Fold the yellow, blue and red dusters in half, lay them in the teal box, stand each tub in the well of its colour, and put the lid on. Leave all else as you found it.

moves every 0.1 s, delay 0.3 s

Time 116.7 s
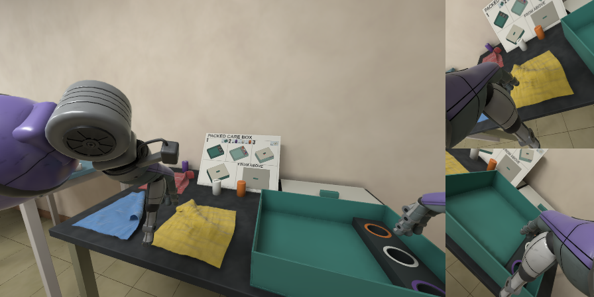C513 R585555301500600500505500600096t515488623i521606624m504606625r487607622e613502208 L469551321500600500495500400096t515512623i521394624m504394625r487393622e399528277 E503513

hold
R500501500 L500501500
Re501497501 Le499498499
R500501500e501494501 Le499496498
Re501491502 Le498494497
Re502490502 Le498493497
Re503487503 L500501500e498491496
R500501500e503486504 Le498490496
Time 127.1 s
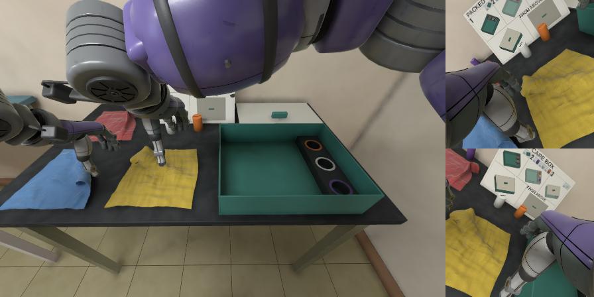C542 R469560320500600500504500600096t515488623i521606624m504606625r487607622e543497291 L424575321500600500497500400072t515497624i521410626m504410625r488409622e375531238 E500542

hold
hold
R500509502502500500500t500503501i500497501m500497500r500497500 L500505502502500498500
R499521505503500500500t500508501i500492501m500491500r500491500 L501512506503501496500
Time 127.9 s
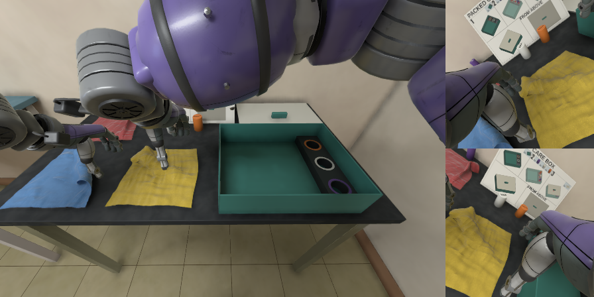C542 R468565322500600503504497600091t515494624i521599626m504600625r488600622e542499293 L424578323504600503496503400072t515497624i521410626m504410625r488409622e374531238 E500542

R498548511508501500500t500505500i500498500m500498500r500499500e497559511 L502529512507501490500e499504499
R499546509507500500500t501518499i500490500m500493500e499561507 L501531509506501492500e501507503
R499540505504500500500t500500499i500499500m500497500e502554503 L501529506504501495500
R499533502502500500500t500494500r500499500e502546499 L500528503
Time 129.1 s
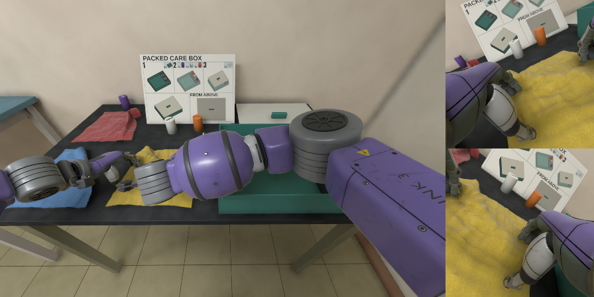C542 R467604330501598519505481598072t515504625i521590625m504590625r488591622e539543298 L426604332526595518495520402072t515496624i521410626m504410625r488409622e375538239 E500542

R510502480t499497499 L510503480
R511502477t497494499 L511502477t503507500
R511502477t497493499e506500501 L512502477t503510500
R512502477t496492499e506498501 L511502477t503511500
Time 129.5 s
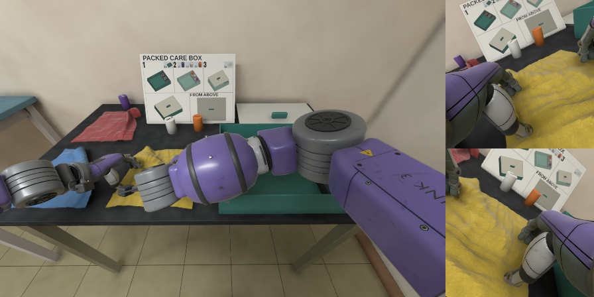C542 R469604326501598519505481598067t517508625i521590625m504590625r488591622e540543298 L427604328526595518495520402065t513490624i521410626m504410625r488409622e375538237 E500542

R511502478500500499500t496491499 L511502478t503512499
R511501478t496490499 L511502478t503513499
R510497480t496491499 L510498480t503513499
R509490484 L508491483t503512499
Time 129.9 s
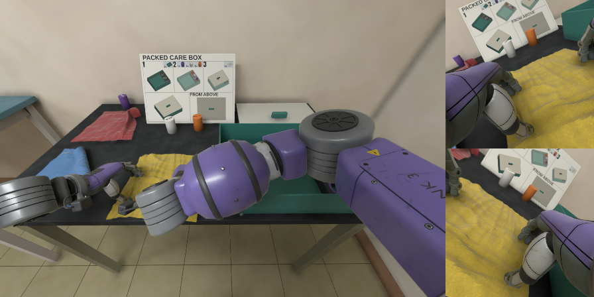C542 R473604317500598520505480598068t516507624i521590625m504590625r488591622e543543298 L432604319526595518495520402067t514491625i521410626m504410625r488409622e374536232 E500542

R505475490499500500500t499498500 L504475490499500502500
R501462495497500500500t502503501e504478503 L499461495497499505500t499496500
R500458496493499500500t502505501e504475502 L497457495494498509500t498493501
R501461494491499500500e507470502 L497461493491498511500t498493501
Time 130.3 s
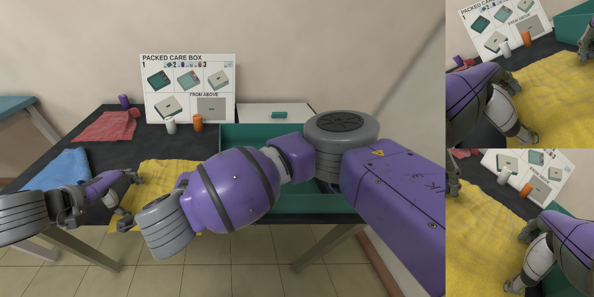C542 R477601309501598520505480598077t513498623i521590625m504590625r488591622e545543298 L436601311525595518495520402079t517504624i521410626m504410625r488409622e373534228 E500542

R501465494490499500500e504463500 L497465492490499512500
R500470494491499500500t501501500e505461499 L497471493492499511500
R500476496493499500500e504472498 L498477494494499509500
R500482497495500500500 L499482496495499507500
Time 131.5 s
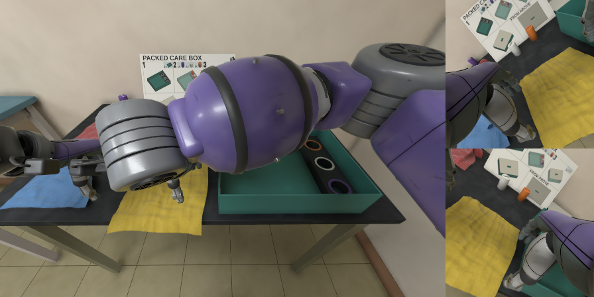C542 R477574304500600500503500600072t515503624i521590625m504590625r488591622e549521299 L432574306500600500496500400072t515497625i521410626m504410625r488409622e373531232 E500542

R503535525e507518501 L502535526501500500500
R503540526e506519501 L503540527
R503540523e503521500 L503540524e507515521
R502537516e501521499 L502538517e506511516
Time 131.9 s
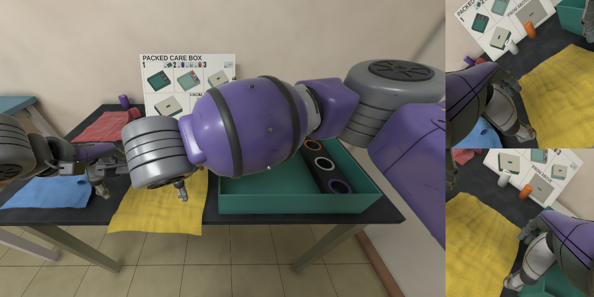C542 R478583311500600500503500600072t515503624i521590625m504590625r488591622e551525299 L433583312500600499496499400072t515497625i521410626m504410625r488409622e374533237 E500542

R501532510e499518499 L501533510
R500527504e498516499 L500527504
R500518501e498511499 L500518501
R500510500e499504500 L500509500
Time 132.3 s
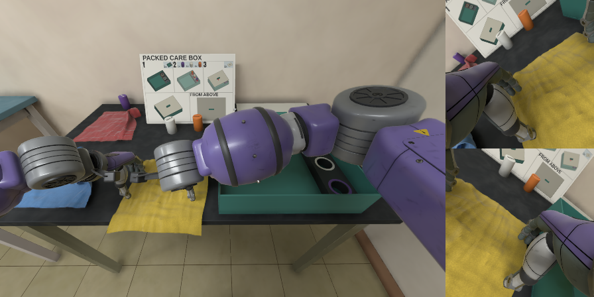C542 R479600319500600500503500600072t515503624i521590625m504590625r488591622e552534299 L434600321500600500496500400072t515497625i521410626m504410625r488409622e377540245 E500542

Re499502500
R500502499500501500500 L500502500
hold
hold
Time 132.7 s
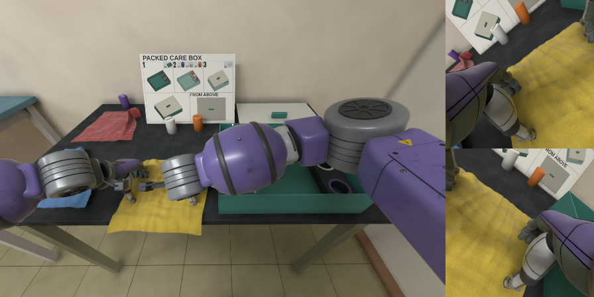C542 R479606320500600501503499600072t515503624i521590625m504590625r488591622e551538299 L434606322500600501496501400072t515497625i521410626m504410625r488409622e378542247 E500542

R500502500t500504500i500496500m500497500r500497500 Lt500498500i500502500m500503501r500503500
R500501501t500506500i500494500m500495500r500495500 L500502501t500496500i500504500m500505501r500505500
R501502503i500494500r500495500 L500502503i500504500m500505500r500505500
R501502504t500506500i500494500m500495500r500495500 L500502503t500496500i500504500m500505500r500505500
R501501504t500501500i500494500m500495500r500495500 L500502503t500496500i500504500m500505500r500505500
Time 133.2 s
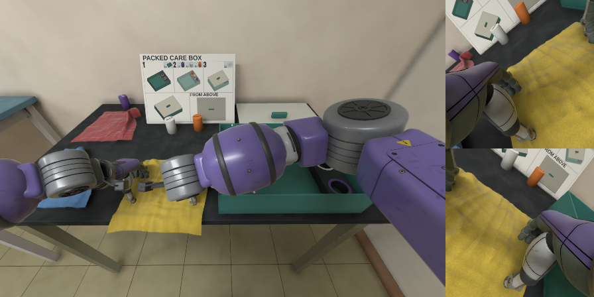C542 R479606320500600501504499600071t515504624i521588625m504590625r488589622e551539299 L434606322500600501496501400071t515497625i521411626m504411625r488411622e378542247 E500542

R500502504500500500500i500495500m500495500r500495500 L500502504i500504500m500505500r500505500
R500502505i500495500m500495500r500495500 L500502504t500495500i500505500m500505500r500505500
R500501504i500495500m500495500r500495500 L500502504i500505500m500505500r500505500
R501501504i500495500m500496500r500495500 L500502504t500495500i500505500m500505500r500505500
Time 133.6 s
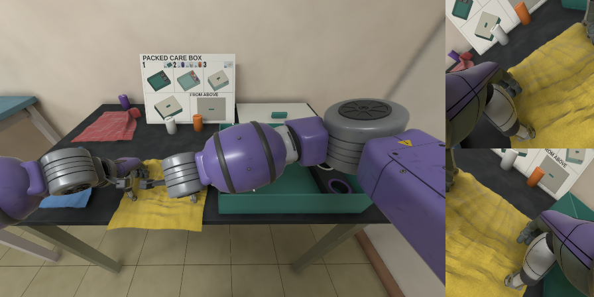C542 R479606321500600501504499600063t514505624i521580625m504585625r488583622e551539299 L434606324500600501496501400065t515495624i521416626m504416625r488417622e378543248 E500542

R500502504i500496500m500496500r500495500 L500501504t500495500i500505500m500505500r500505500
R500502505i500496500m500496500r500495500 L500502504t500495500i500505500m500504500r500505500
R500502504i500496501m500496501r500495500 L500502504t500495500i500505500m500504500r500505500
R501501504i500496501m500496501r500495500 L500502504t500494500i500505500m500504500r500505500
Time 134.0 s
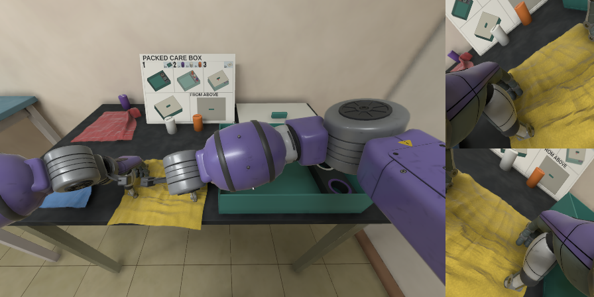C542 R479606323500600501504499600059t514503624i521574625m504579625r488576622e552539299 L434606325500600501496501400056t515493624i521422625m504422625r488424622e379543249 E500542

R501502505i500496500m500496500r500495500 L500502504i500505500m500504500r500505500
R500502505i500494499m500495500r500495500 L499502504t501494500i500505500m500504500r500505500
R500502504i500495500m500496500r500495500 L499502504t501494500i500505500m500504500r500505500
R500502504m500496500r500495500 L500502504t501493500i500505500m500504500r500505500
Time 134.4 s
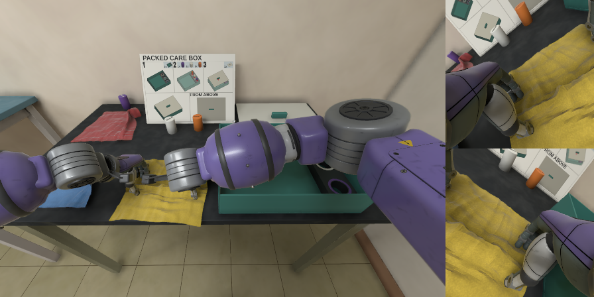C542 R479606325500600501504499600051t514505624i521568626m504573625r488570622e552539299 L434606327500600501496501400047t514489624i521428625m504427625r488430622e379543250 E500542

R500502504i500496500m500496500r500495500 L500502504t500493500i500505500m500504501r500505500
R501502504i500496500m500496500r500495500 L500502504t500493500i500505500m500504501r500505500
R501502504i500496501m500496501r500495500 L500502504t500493500i500505500m500505500r500505500
R500502504i500496501m500496501r500495500 L500502504t500492500i500505500m500505500r500505500
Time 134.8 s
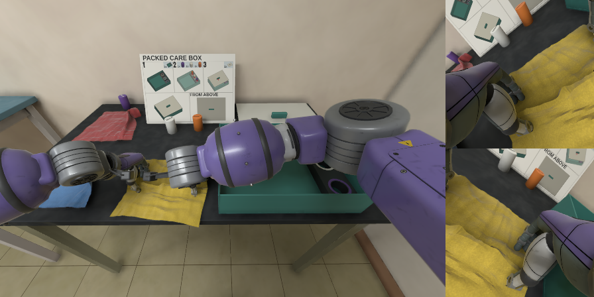C542 R479606326500600501504499600045t514504624i521562625m504567625r488563622e552539299 L434606328500600501496501400038t515486625i521434625m504432625r488436622e380544252 E500542

R500502504i500496500m500496500r500495500 L499502504t501491500i500505500m500505500r500505500
R500502504i501495500m500496500r500495500 L499502505t501496499i500505500m500505500r500505500
R500502504i501495500m500496500r500495500 L500502505i500506500m500505500r500505500
R500502504i500496500m500496501r500494500 L500502505i500506500m500505500r500505500
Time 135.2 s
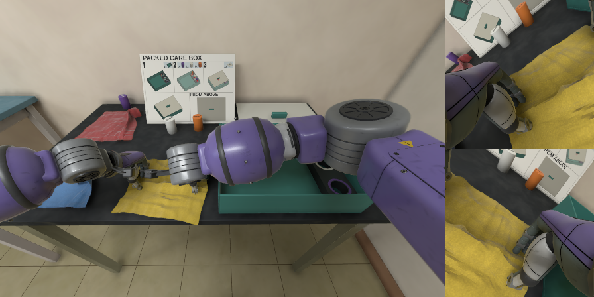C542 R479606328500600501504499600038t514505624i520555625m504561625r488557622e552539299 L435606330500600500496500400029t514483625i521439626m504438625r488443622e380544253 E500542

R500502504i500496499m500496500r500494500 L500502504i500505500m500505500r500505500
R500502504m500496500 L499502504i500505500m500505500r500505500
R500502503m500496500 Li500505499m500505500
Rm500496501 L499502502i500504499m500505500
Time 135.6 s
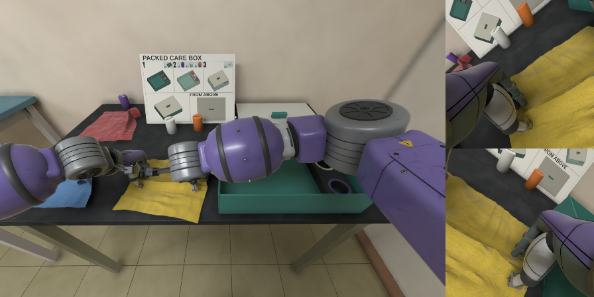C542 R479606330500600501504499600032t515504624i521548625m504555625r488550622e552539299 L435606332500600500496500400022t515483624i521447626m504445625r488449622e381544254 E500542

R500502502m500496501 Lt499494500i500501500m500503500
Rm500496500 L499502501t500487499i500503499m500502499
Rt501517500i500499500m500500499 L499502500t501480497i499507497m501504498
Rt501524498i499495498m500499498 Lt501477494i499511495m501506497
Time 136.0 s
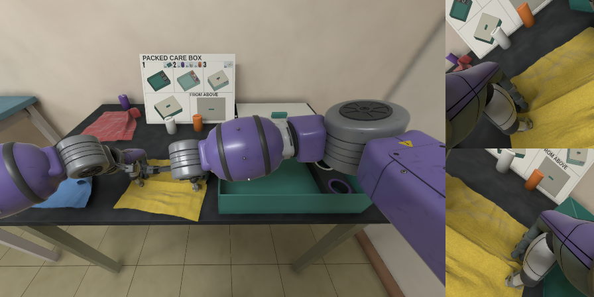C542 R479606331500600501504499600028t515505624i521546624m504550625r488547622e552539299 L435606333500600501496501400017t516483624i521452625m504450626r488453622e381545254 E500542

Rt502530497i499490496m500496498 Lt501480495m500507498
Rt502527496m500494499
Rt501519496i499496498m500494499 Lm500503499
Rt501517496 Lt500483495i496507497
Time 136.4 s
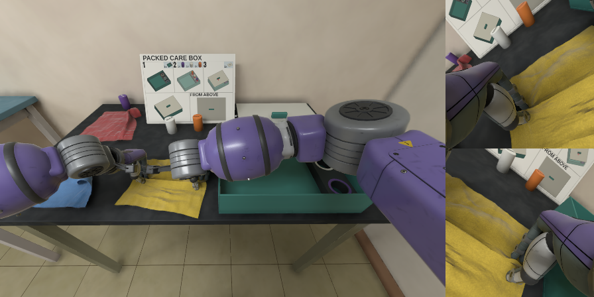C542 R479606331500600500504500600013t515517624i521543623m504548624r488547622e552539299 L434606333500600500496500400000t516470623i522456623m505455623r488453622e381545255 E500542

Rt501518496
Rm501498499 Lt501483495i497508496
Li500510496
Rt501518495 Lt502483495
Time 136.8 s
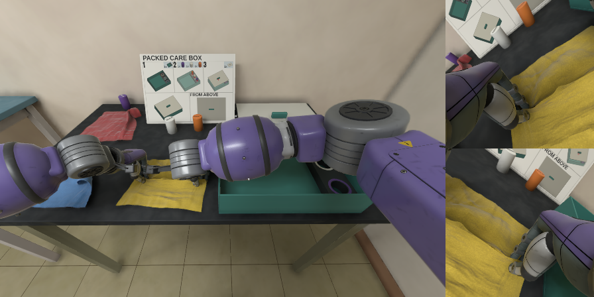C542 R479606331500600500504500600002t515525624i521541622m504543624r488547622e552539299 L434606333500600500496500400000t516469624i521455624m504457623r488453622e381545254 E500542

hold
Li496508496
Li496507497
Li497508496
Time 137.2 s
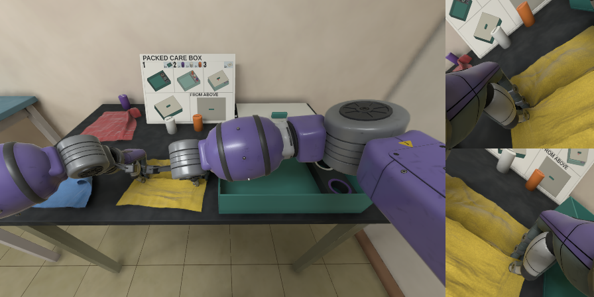C542 R479606330500600500504500600002t516526624i521542623m504543624r488547622e552539299 L434606333500600500496500400000t516468624i524456624m504457623r488453622e381545254 E500542

Li500509496
R501501501 L500500501
R501500501 L500499501
hold
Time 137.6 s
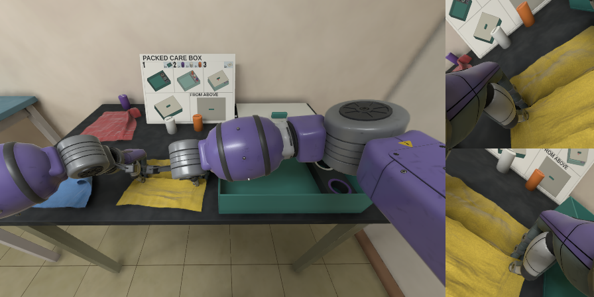C542 R479606330500600500504500600002t516526624i521542623m504543624r488547622e552539299 L434606333500600500496500400000t514468624i519453624m504456624r488453622e381545254 E500542

R501496501 L500496500
R500488499 L501488498
R498480497 L501480497
R497474495 L502475495
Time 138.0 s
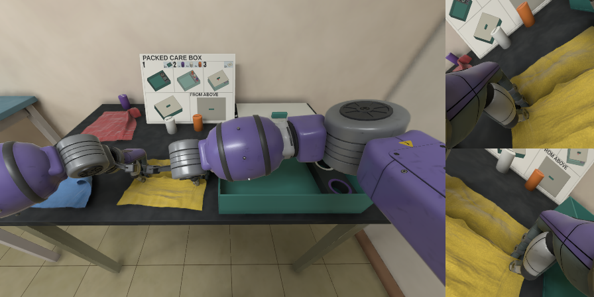C542 R479606330500600500504500600001t516527624i521543623m504543624r488547622e552539299 L435606332500600500496500400000t515467624i522454624m504456624r488453622e381545254 E500542

R498474496e500483501 L502474495
R498477496 L502476496
R499484497 L501483497
R499492499
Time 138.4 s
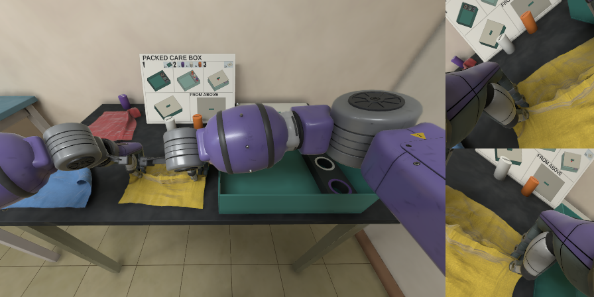C542 R479597329500600501504499600001t516528624i521543623m504543624r488547622e552535299 L435597331500600501496501400000t516467624i522454624m504456624r488453622e380542253 E500542

L500498500
R500500500
hold
hold
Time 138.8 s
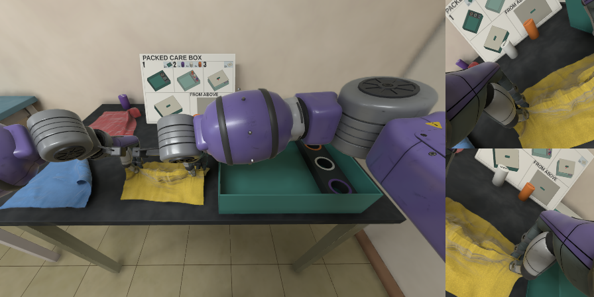C542 R478591328500600501504499600001t516528624i521543623m504543624r488547622e552531299 L435591330500600500496500400000t516467624i522454624m504456624r488453622e380540253 E500542

R500490500499500500500 L500490500
R500478500 L500479500
R500468500 L500469500
R500464500e500480499 L500465500
R499461500e500475497 L500462500e501486504
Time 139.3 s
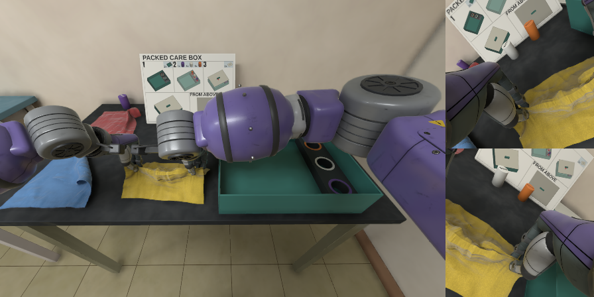C542 R478590328500600500504500600001t516528624i521543623m504543624r488547622e552530299 L435589330500600500496500400000t516467624i522454624m504456624r488453622e380540252 E500542

R500463500 L501464500499501500500
R500469500 L500470500
R500478500 L500478500
R500488500 L500487500
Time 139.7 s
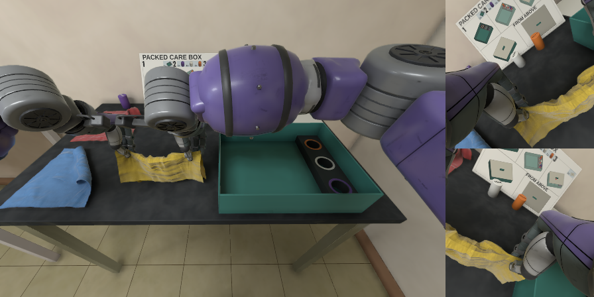C542 R478573328500600500504500600001t516528624i521543623m504543624r488547622e553522299 L435573330500600501496501400000t516467624i522454624m504456624r488453622e380536253 E500542

hold
R500500500
hold
hold
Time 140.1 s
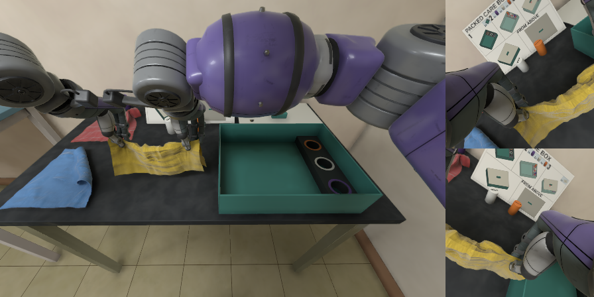C542 R478565328500600500504500600001t516528624i521543623m504543624r488547622e553517298 L435565330500600500495500400000t516467624i522454624m504456624r488453622e380532255 E500542

hold
hold
hold
hold
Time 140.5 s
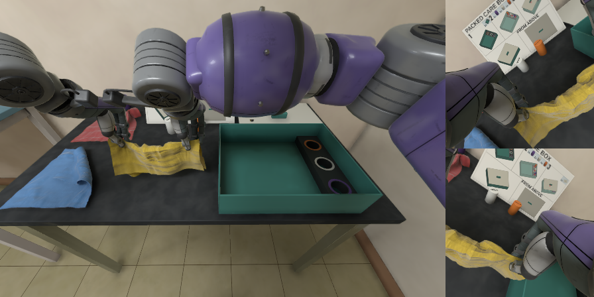C542 R478565328500600500504500600001t516528624i521543623m504543624r488547622e553517298 L435565330500600500495500400000t516467624i522454624m504456624r488453622e380532255 E500542

hold
hold
hold
hold
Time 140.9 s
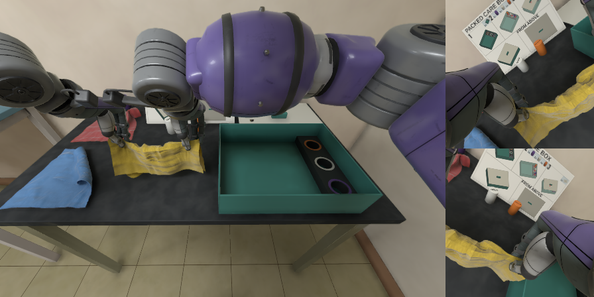C542 R478565328500600500504500600001t516528624i521543623m504543624r488547622e553517298 L436565330500600500495500400000t516467624i522454624m504456624r488453622e380532255 E500542

hold
hold
hold
hold
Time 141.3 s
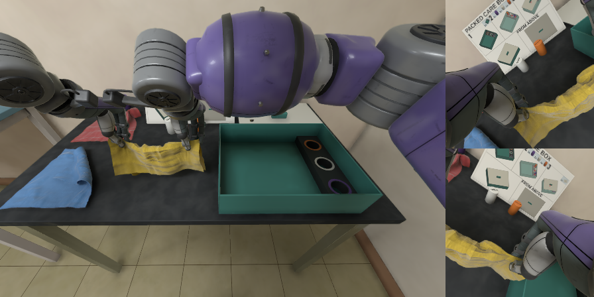C542 R478565328500600500504500600001t516528624i521543623m504543624r488547622e553517298 L436565330500600500495500400000t516467624i522454624m504456624r488453622e380532255 E500542

hold
hold
hold
hold
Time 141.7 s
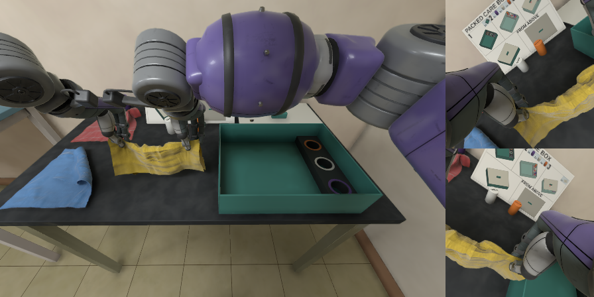C542 R478565328500600500504500600001t516528624i521543623m504543624r488547622e553517298 L435565330500600500495500400000t516467624i522454624m504456624r488453622e380532255 E500542

R500489500 L501489501
R503477501 L503477502
R513468507 L512468506
R524468513 L524469511500499500500
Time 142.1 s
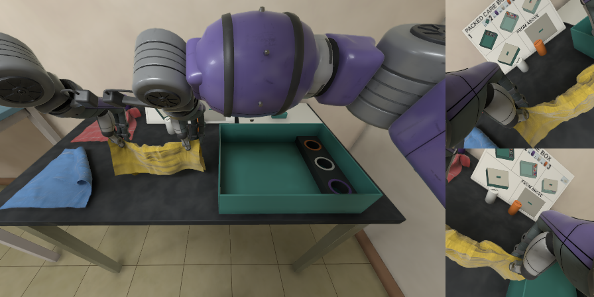C542 R478565328500600500504500600001t516528624i521543623m504543624r488547622e553517298 L435565330500600500495500400000t516467624i522454624m504456624r488453622e380532255 E500542

R536478519e531490493 L537478518e523491538
R545490523500499500500e539498491 L545490523500499500500e531492541
R548498524e540505491 L548498524e534494540
R548500524e537507490 L548500523
